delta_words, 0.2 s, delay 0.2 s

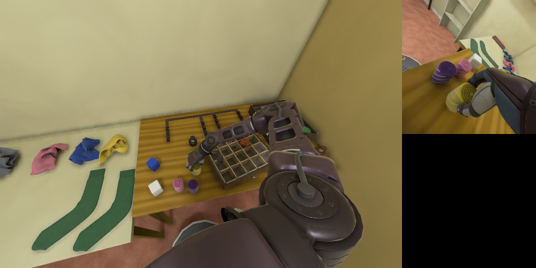R -27 640 297, 0 100 0, -92 0 -38, 37, tips 12 14 104, 20 63 105, 5 63 106, -8 34 54, -18 33 49. Base. Camera 1547, 0 78 63, 100 0 0

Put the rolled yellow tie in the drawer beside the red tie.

R left 13 up 54 away 31 cw 14 close 2t500501500i500500500m500499500r500500501l501500500
